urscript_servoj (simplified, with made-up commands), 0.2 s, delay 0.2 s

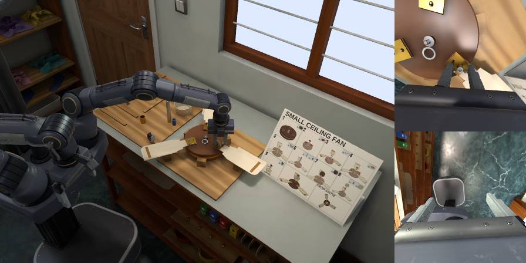R joints -4 7 15 90 -21 90 20, 395 -207 400, 0 0 -100, 0 -100 0, 110. L joints -2 65 -50 52 26 67 80, 616 395 104, 0 2 -100, 93 36 1, 32. Torso joints 577. Base. Camera 948 -627 1201, -29 66 -69, 92 39 -1
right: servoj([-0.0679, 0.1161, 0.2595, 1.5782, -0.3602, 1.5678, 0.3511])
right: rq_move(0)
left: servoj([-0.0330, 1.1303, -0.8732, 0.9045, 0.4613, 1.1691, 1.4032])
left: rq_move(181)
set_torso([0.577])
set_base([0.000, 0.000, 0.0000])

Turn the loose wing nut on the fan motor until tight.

right: servoj([-0.0678, 0.1155, 0.2594, 1.5793, -0.3601, 1.5674, 0.3510])
left: servoj([0.0272, 1.0759, -0.6814, 0.9062, 0.2660, 1.1415, 0.5063])
left: rq_move(255)
set_base([0.000, 0.000, -0.0001])
